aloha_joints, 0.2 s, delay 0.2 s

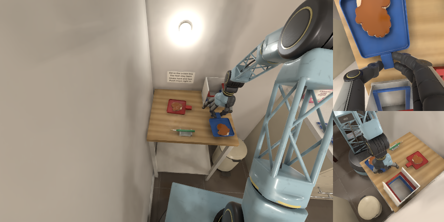R joints 4 37 7 108 -3 35 -86, 692 30 51, 0 4 -100, 0 100 4, 25, tips 0 -24 175, 30 16 176, 0 24 178, -30 94 176. Torso joints 514. Camera 16 226 810, 62 14 -77, 22 -98 0
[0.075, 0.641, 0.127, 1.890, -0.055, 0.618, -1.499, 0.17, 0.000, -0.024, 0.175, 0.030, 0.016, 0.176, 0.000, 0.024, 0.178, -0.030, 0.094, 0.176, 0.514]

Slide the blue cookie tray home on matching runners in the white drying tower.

[0.061, 0.644, 0.124, 1.859, -0.057, 0.666, -1.483, 0.07, 0.000, -0.001, 0.165, 0.030, 0.005, 0.171, 0.000, 0.000, 0.168, -0.030, 0.094, 0.176, 0.514]
